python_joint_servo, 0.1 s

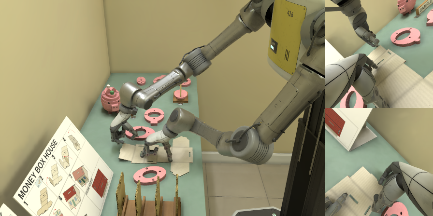R joints 38 25 -49 69 34 -67 43, 672 -195 801, -34 0 -94, 94 0 -34, 19, tips 15 23 122, 19 68 121, 7 47 80, -11 43 71. L joints 32 6 -72 74 -2 -59 67, 551 -107 774, 0 0 -100, -95 31 0, 74, tips 9 11 132, 17 -112 134, 6 -47 81, -11 -43 72. Torso joints 871. Base. Camera 632 1018 1606, -9 -88 -47, -99 11 -2
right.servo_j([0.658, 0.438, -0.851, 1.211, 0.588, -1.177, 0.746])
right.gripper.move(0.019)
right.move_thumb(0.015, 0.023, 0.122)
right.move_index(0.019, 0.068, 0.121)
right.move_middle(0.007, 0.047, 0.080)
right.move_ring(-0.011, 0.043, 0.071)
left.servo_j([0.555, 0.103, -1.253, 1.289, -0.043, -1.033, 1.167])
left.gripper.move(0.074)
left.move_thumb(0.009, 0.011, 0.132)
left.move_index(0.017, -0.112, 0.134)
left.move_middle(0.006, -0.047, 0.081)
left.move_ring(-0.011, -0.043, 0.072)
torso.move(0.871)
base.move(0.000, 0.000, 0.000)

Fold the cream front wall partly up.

right.servo_j([0.665, 0.432, -0.852, 1.190, 0.592, -1.166, 0.737])
right.gripper.move(0.024)
right.move_index(0.017, 0.078, 0.123)
right.move_ring(-0.011, 0.043, 0.072)
left.servo_j([0.550, 0.096, -1.258, 1.258, -0.053, -1.009, 1.178])
left.gripper.move(0.060)
left.move_thumb(0.010, 0.004, 0.134)
left.move_index(0.018, -0.117, 0.132)
left.move_ring(-0.011, -0.043, 0.073)
